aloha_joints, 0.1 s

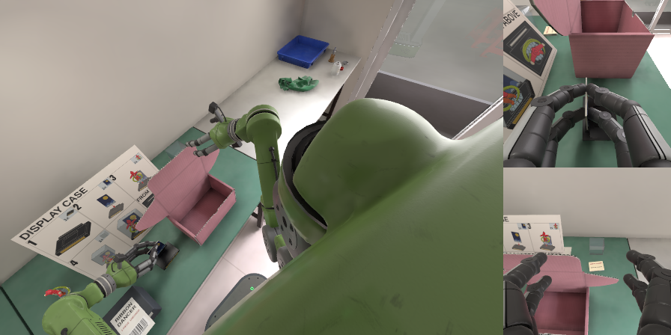R joints 32 -16 38 122 75 -119 106, 501 -290 366, 80 17 -57, 21 -98 0, 105, tips 18 -61 147, 18 60 147, -18 60 147, -18 -60 147. L joints 12 -7 16 78 92 -108 29, 461 58 75, 16 -83 -53, -98 -17 -4, 0, tips 19 4 147, 18 -8 147, -18 -6 146, -18 6 146. Torso joints 782. Base. Head -47 55. Camera 81 -54 838, 39 -43 -82, -74 -68 0
[0.201, -0.121, 0.281, 1.361, 1.610, -1.879, 0.507, 0.00, 0.019, 0.004, 0.147, 0.018, -0.008, 0.147, -0.018, -0.006, 0.146, -0.018, 0.006, 0.146, 0.556, -0.285, 0.666, 2.137, 1.317, -2.083, 1.858, 0.83, 0.018, -0.061, 0.147, 0.018, 0.060, 0.147, -0.018, 0.060, 0.147, -0.018, -0.060, 0.147, 0.782, 0.000, 0.000, 0.000, -0.829, 0.954]

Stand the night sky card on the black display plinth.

[0.184, -0.126, 0.288, 1.374, 1.574, -1.869, 0.525, 0.00, 0.018, -0.013, 0.137, 0.018, 0.018, 0.132, -0.018, 0.016, 0.133, -0.018, -0.015, 0.134, 0.556, -0.286, 0.666, 2.137, 1.318, -2.083, 1.858, 0.83, 0.018, -0.061, 0.147, 0.018, 0.060, 0.147, -0.018, 0.060, 0.147, -0.018, -0.061, 0.147, 0.781, 0.000, 0.000, 0.000, -0.829, 0.954]
